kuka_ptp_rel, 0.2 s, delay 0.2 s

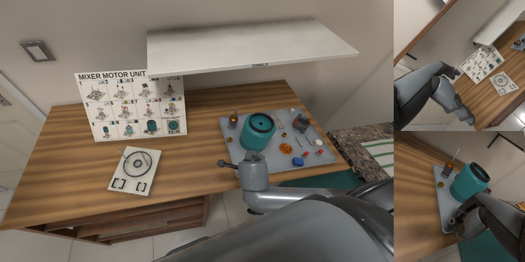R joints -14 68 -50 136 -9 -88 118, 324 -293 962, 0 0 -100, 64 -77 0, 27, tips 17 25 123, 25 68 125, 6 68 125, -13 41 67. L joints 15 89 44 124 110 -103 25, 389 328 1487, 0 1 -100, -94 35 0, 96, tips 17 13 122, 29 -106 123, 6 -107 125, -18 -107 121. Torso joints 842. Base. Head -20 54. Camera 119 -25 1588, 56 -20 -80, -34 -94 0

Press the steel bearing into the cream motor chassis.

R: PTP_REL {A1 -0.04, A2 0.04, A3 0.05, A4 -0.01, A5 0.03, A6 0.07, A7 0.00}
R: GRIP(26.8)
L: PTP_REL {A1 0.03, A2 0.08, A3 -0.05, A4 0.01, A5 0.03, A6 0.06, A7 0.04}
